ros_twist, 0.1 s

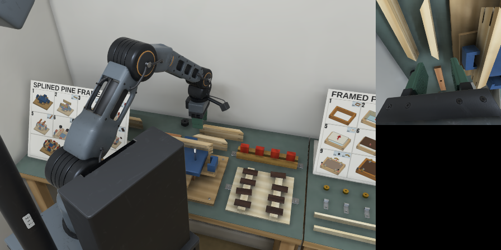R 102 -519 127, 0 1 -100, -39 92 1, 45. Base. Camera -544 239 882, 54 -58 -61, -75 -66 -4

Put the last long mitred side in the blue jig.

twist: {linear: {x: -0.007, y: -0.186, z: -0.106}, angular: {x: -0.03, y: -0.02, z: 0.00}}
gripper: {position: 0.045}
cmd_vel: {linear: {x: 0.000, y: 0.000}, angular: {z: 0.00}}
